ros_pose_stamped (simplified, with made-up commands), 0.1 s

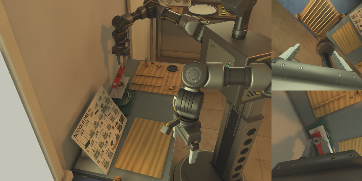R 496 -537 273, 0 0 -100, -78 63 0, 27. L 517 391 472, 0 0 -100, 0 -100 0, 110. Base. Camera 831 888 1168, -22 -76 -61, -95 31 -4
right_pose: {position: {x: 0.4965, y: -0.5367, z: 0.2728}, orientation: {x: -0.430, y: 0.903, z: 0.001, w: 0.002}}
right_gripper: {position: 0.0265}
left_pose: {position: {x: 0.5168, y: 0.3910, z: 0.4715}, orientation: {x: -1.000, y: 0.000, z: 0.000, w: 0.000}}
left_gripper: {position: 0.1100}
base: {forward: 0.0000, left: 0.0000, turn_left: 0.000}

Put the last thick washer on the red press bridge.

right_pose: {position: {x: 0.4965, y: -0.5354, z: 0.2681}, orientation: {x: -0.430, y: 0.903, z: 0.001, w: 0.002}}
right_gripper: {position: 0.0000}
left_pose: {position: {x: 0.5169, y: 0.3911, z: 0.4715}, orientation: {x: -1.000, y: 0.000, z: 0.000, w: 0.000}}
base: {forward: 0.0000, left: -0.0001, turn_left: 0.000}
